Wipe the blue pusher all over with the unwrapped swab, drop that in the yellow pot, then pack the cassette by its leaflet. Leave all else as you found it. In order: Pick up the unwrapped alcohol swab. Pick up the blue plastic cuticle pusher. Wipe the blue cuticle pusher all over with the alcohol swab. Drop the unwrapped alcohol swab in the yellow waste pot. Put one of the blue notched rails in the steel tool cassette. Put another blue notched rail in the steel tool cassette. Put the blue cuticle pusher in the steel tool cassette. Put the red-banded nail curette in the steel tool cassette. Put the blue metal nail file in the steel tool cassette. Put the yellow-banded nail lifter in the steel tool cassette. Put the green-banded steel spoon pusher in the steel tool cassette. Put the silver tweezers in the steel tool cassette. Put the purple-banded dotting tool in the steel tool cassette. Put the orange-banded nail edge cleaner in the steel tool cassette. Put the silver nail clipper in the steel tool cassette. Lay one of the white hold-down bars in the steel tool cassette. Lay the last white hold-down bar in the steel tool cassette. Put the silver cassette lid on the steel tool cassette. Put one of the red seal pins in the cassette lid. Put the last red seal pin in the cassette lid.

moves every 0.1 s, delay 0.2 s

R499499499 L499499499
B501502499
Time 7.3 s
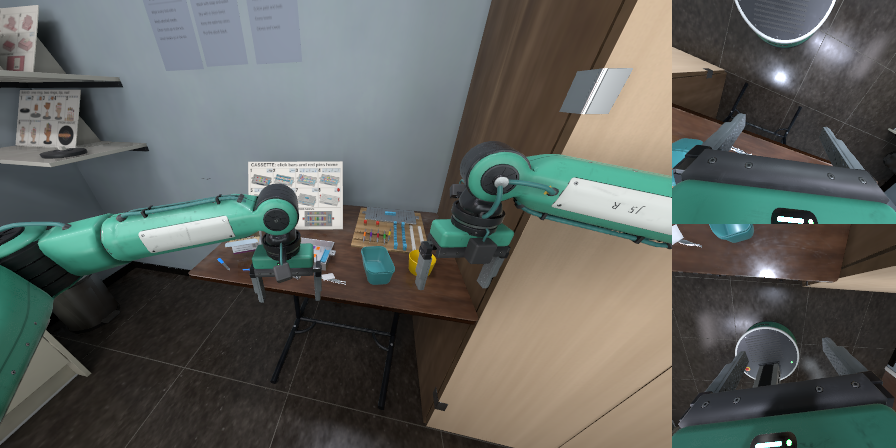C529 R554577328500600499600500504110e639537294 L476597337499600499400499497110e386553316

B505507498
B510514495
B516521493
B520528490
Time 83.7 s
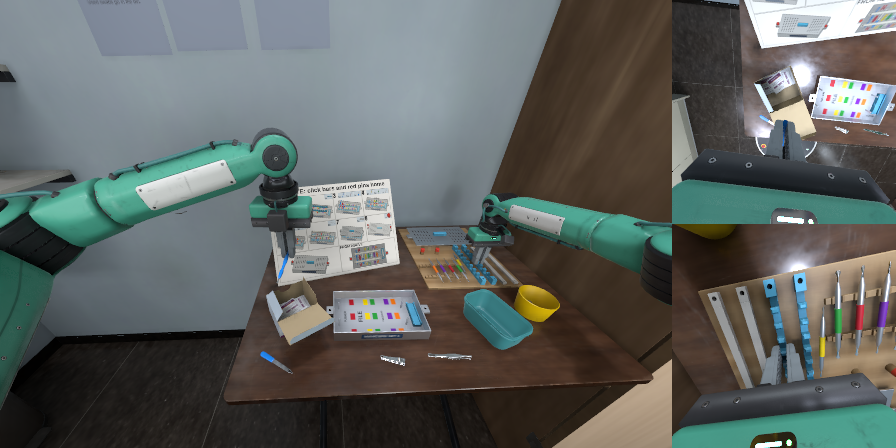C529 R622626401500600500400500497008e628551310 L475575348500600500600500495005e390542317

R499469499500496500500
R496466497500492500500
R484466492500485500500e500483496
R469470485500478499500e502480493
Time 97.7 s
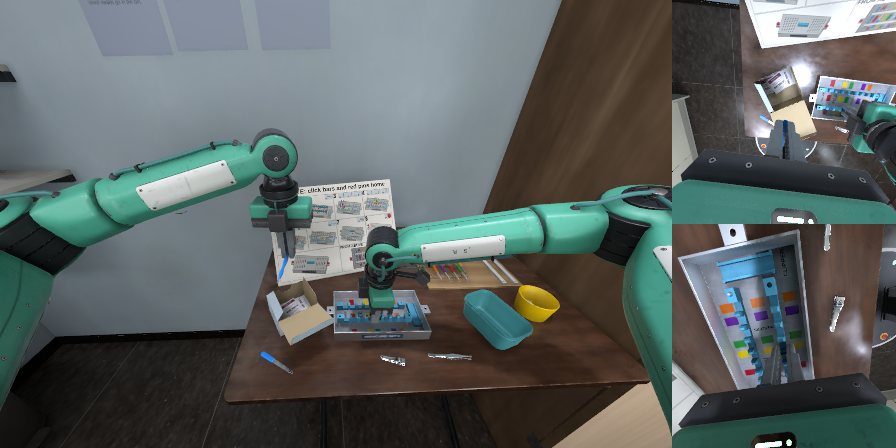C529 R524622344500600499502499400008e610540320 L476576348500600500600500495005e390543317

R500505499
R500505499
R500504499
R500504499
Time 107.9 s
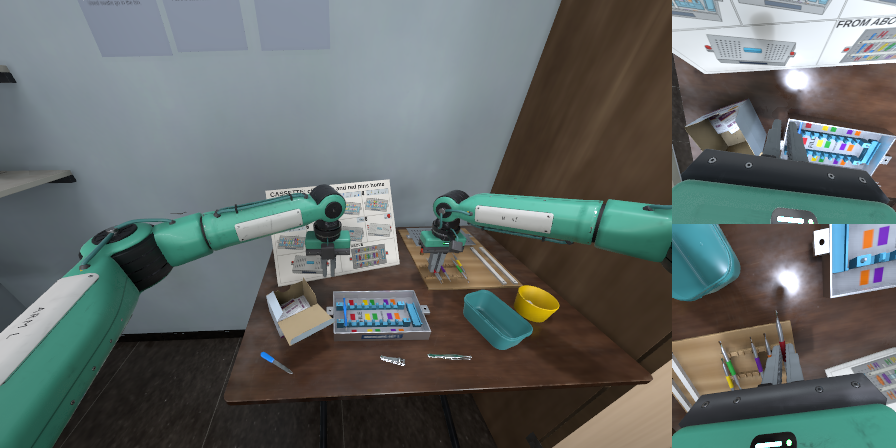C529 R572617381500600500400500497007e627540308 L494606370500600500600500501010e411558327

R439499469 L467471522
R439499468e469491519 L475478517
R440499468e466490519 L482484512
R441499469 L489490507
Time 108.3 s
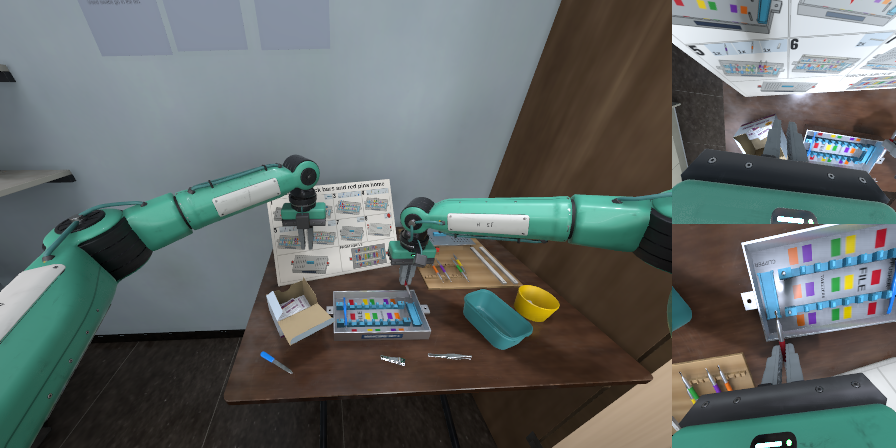C529 R547617368500600500400500497007e619537314 L480593382500600500600500501010e406551325

R444499471500501501500
R453502475 L499499500
R466506481
R480506489500500500500
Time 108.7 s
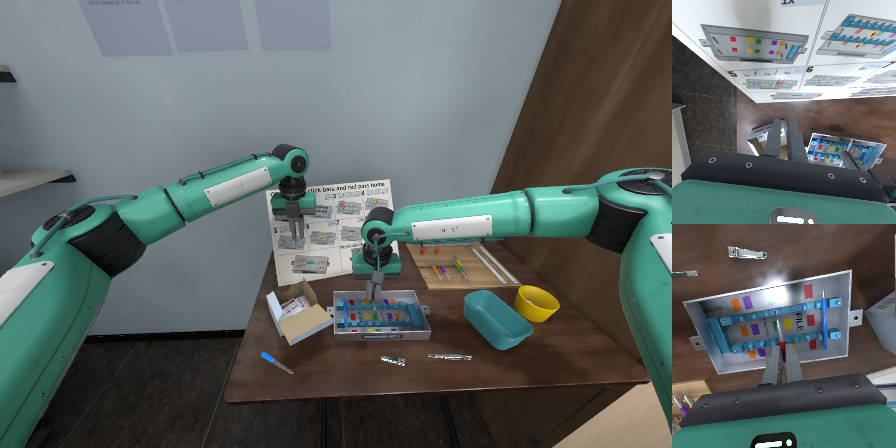C529 R522617355500600500400500497007e604534322 L475589386500600500600500501010e405549324

R492503495
hold
hold
hold
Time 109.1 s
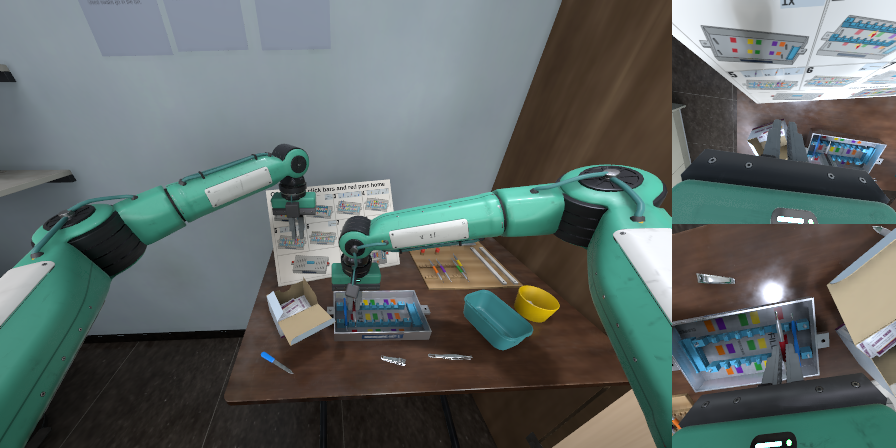C529 R512619350500600500400500498007e597534325 L475589386500600500600500501010e405549324

hold
hold
R501499500
hold
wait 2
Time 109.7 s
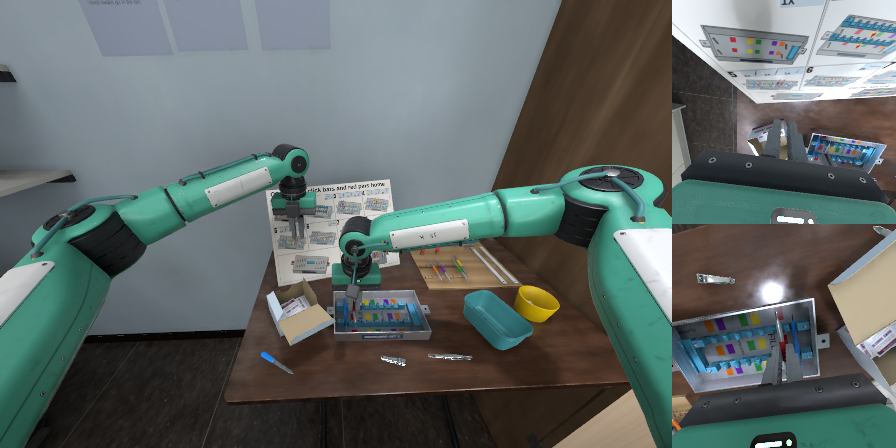C529 R512619350500600500400500498007e597534325 L475589386500600500600500501010e405549324

R500508499
R500516500
R500518500e496508504
R500514500
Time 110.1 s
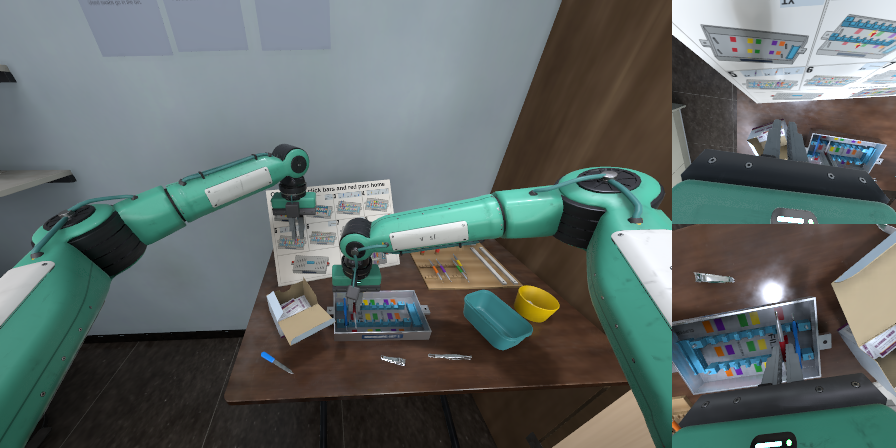C529 R512622350500600500400500498007e597535325 L475589386500600500600500501010e405549325

R499508499
R500503498500500500510
R500500499500500500504
hold
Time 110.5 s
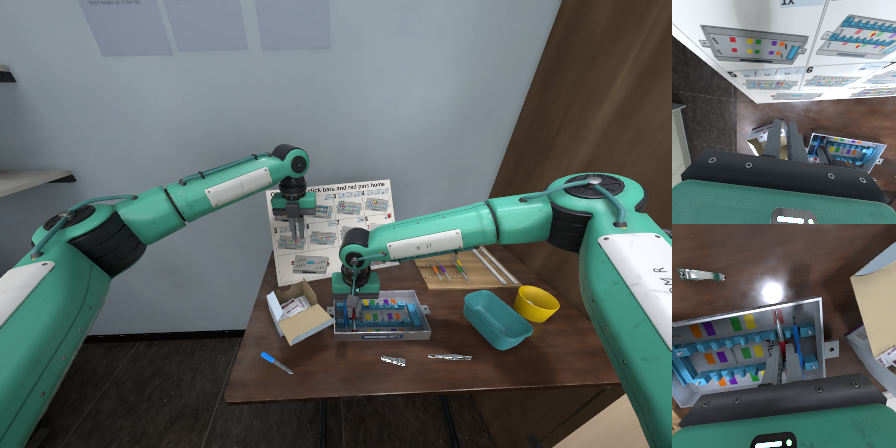C529 R512627350500600500400500498007e595537326 L475589386500600500600500501010e405549324

R500499499
hold
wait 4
R500487499 L497501488500495500532
R502475500500500500531 L494503476500489500500
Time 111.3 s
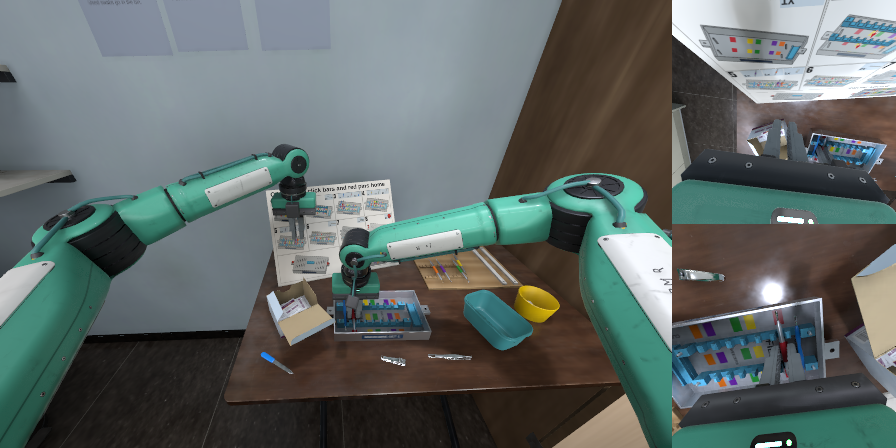C529 R512627350500600500400500498011e595537326 L475589386500600500600500501010e405549324

R510474504 L490506463500482500500
R522480511500501501500 L488508453500477500500e466505485
R538489520 L487510447500473500500e463505482
R551496527500501502500 L486510443500471500500e463505480
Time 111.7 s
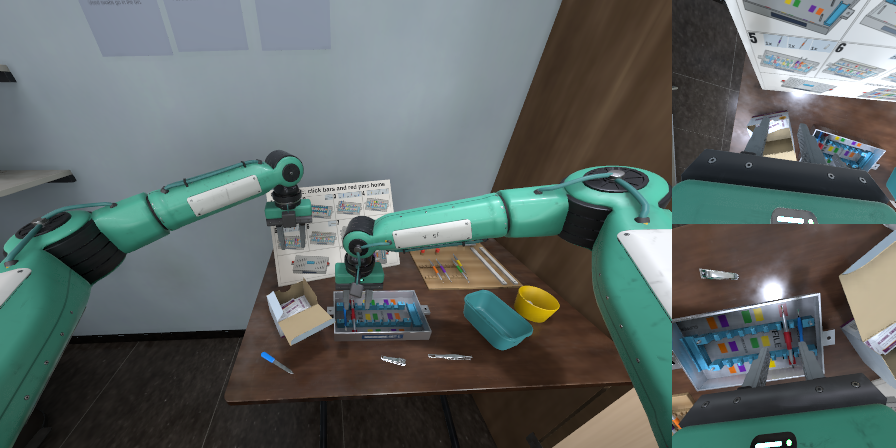C529 R514620351500600500400500498042e598534325 L472590377500600500599500516042e398551322

R558500530500501502500 L485512440499471500500e465505479
R560500531500502501500 L485512440499471499500e469505479
R559499532501502501500 L485511440499470499500e470505478
R558499532501501501500 L485513442499471500500e473505479
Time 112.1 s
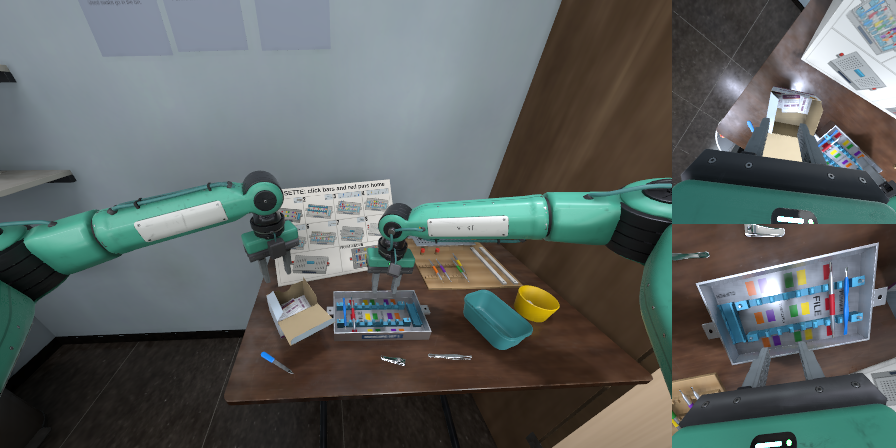C529 R536617363497600499400497500042e613536318 L465596350500600501581500559042e382552313

R559499531500501501500 L487525451499476500500e478511482
R559499531500502502500 L491536464499482500500e484516487
R559500531 L495544480499490500500
R559499531501501501500 L498545493
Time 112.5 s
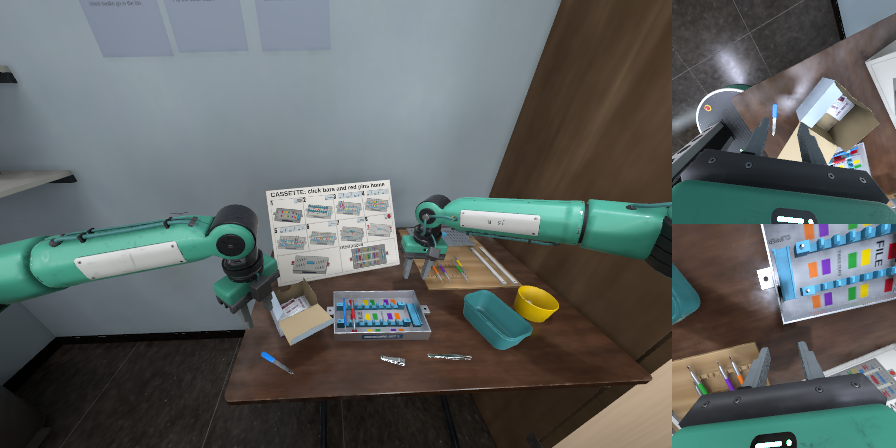C529 R562617378495600499400495502042e625540311 L459605329500600501553499585042e370555305

R558499531501502501500e504507499 L499538498
R557499531501502501500 L500526499
R556498530501501501500 L500512499
R552499527500501501500
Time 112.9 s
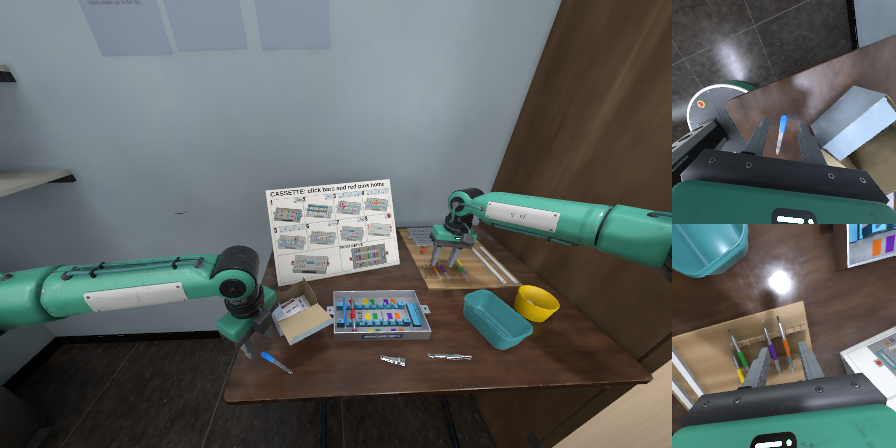C529 R587617391492600500400492504042e630545307 L458622325500600500548500588042e367564302

R540503521500501501500
R526506514
R512504507
hold
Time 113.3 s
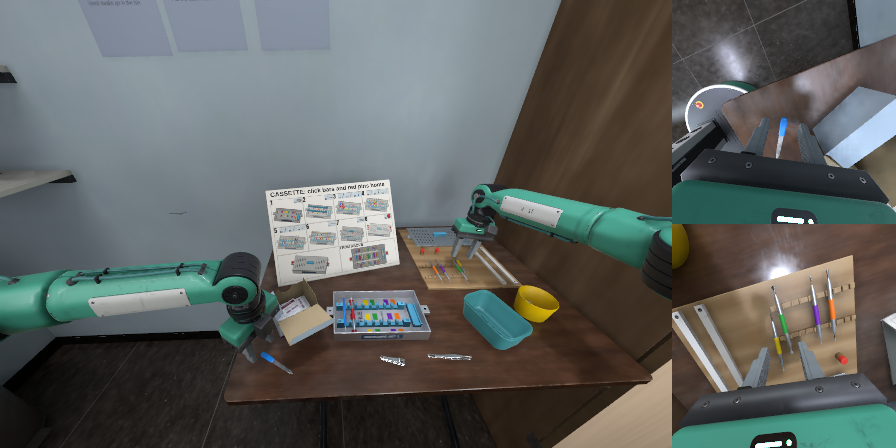C529 R607619402489599500401489506042e628549310 L458624325500600500549500587042e367565303

hold
R499499499
hold
hold
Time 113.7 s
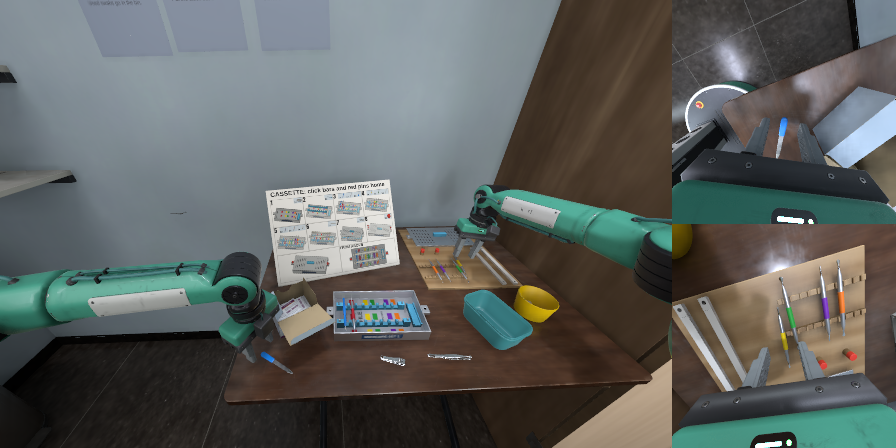C529 R609619403490599500401490506042e627550311 L458624325500600500549500587042e368565303

L500501499500500500482
L500503499
L500505499500499500500
L500505500
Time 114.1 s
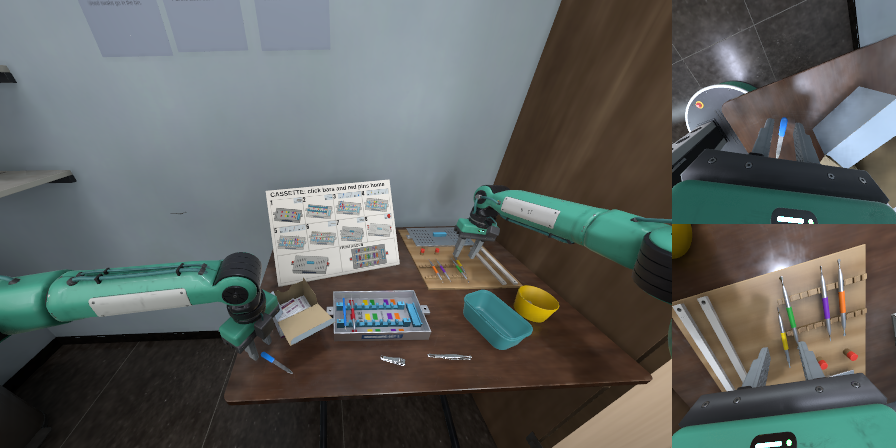C529 R609620403490599500401490506042e627550311 L458625325500600500549500587024e368565303

L500505500
L500506499
L499506499
L499505499
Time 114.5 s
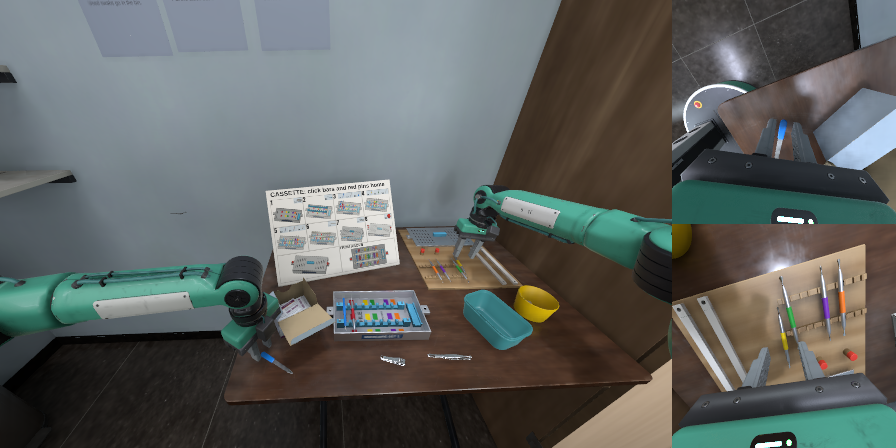C529 R609620403490599500401490506042e627550311 L459627325500600500548500588024e368566303

L499504499
L500505499
L500505500
L500505500
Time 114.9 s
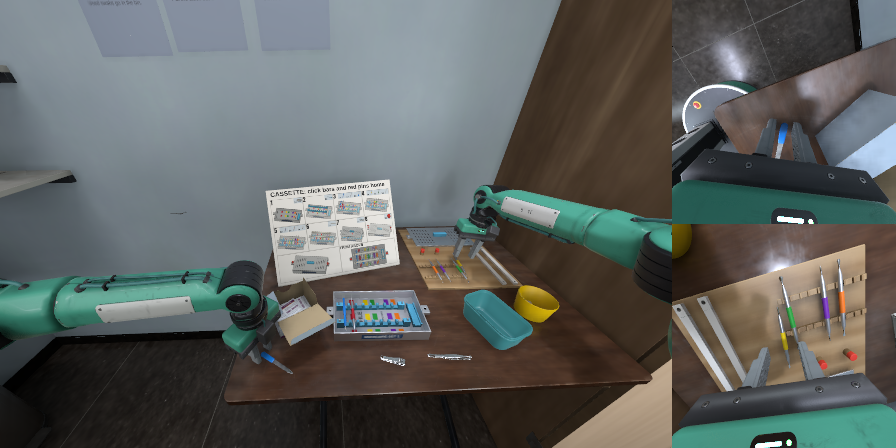C529 R609619403490599500401490506042e627550311 L458630325500600500548500588024e368568303

L500499499
hold
hold
hold
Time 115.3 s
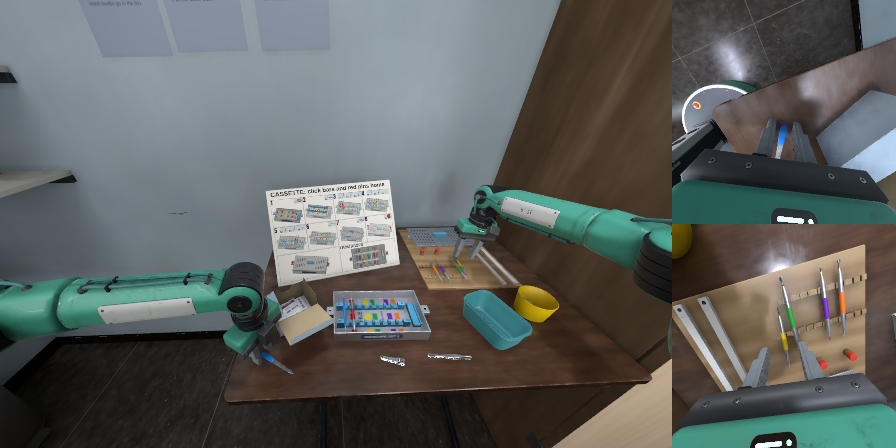C529 R609620403490599500401490506042e627551311 L459630326500600500548500588024e368569303

L499499499
hold
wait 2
L500499499500500500476
hold
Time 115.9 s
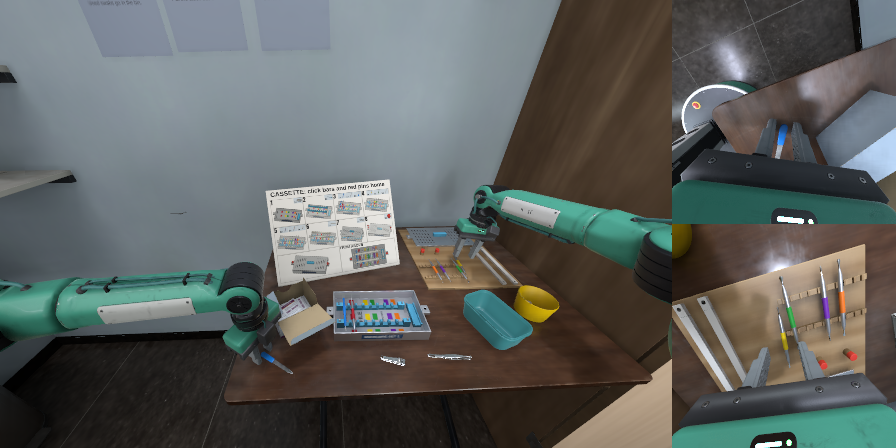C529 R609619403490599500401490506042e627550311 L458630325500600500548500588024e368569303

hold
hold
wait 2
L497489495
L496477491
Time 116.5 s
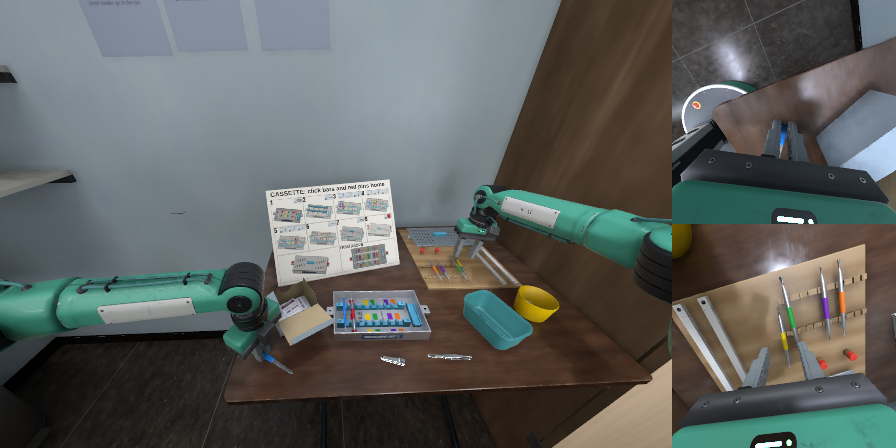C529 R609620403490599500401490506042e627550311 L459630325500600500548500588010e368569303

L496467490
L496461490
L496451491
L498444492500499500500e499472498
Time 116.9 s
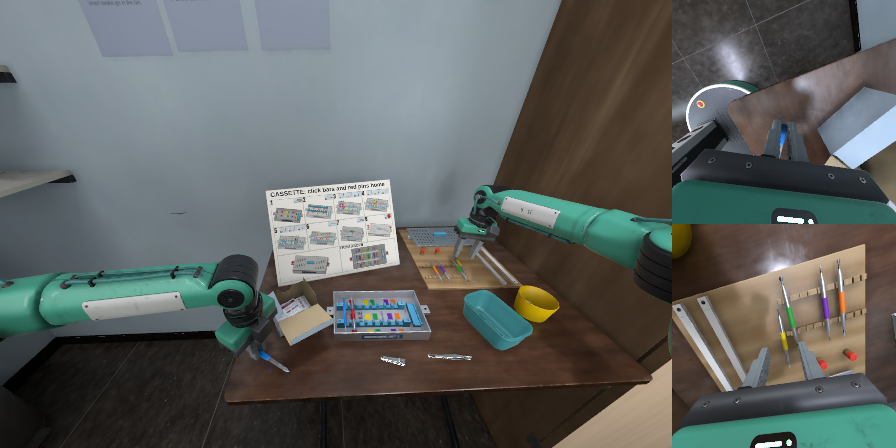C529 R609619403490599500401490506042e627550311 L457622323500600500548500588010e366565301

L505448495500493500500e506472504
L514459499499485500500e513476511
L523477504499475500500e521482518
L531491509500468499500
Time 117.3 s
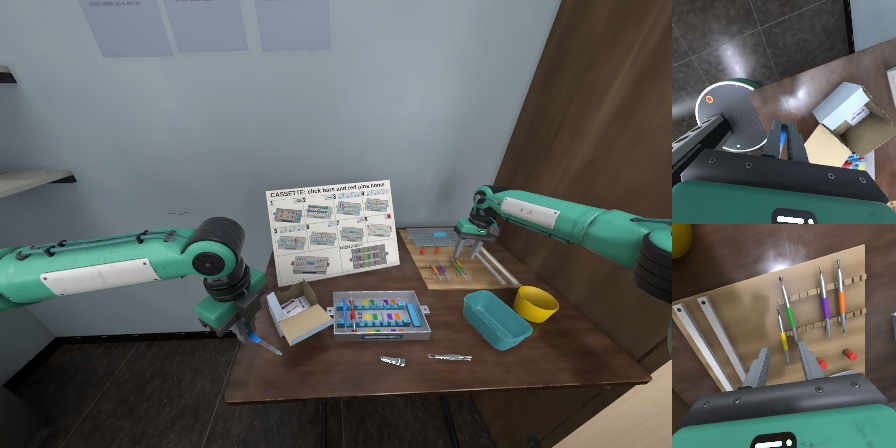C529 R609620403490599500401490506042e627551311 L457601320500600501544499590010e366554301

L534499510500466499500
L535500510500465499500
L535499510500465499500
L534499511500465499500e534491519
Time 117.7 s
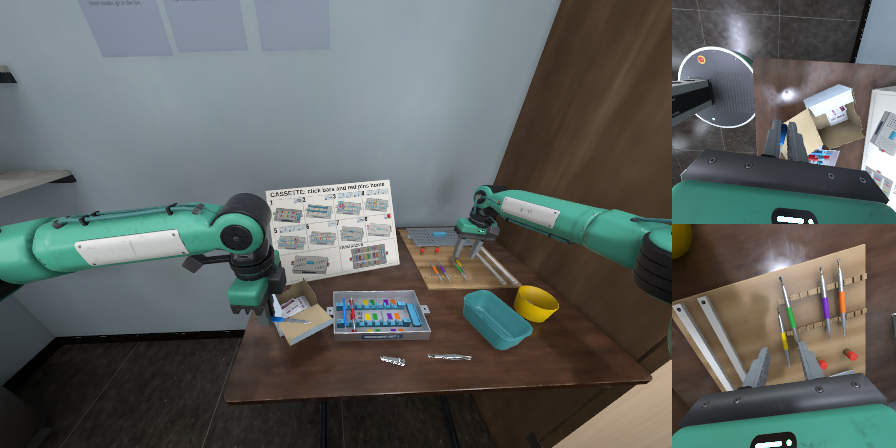C529 R609620403490599500401490506042e627550311 L469595323500600500503500600010e377548309

L534499511500465500500e533489517
L534499510500465500500
L534499510501465499500
L534499510501465499500
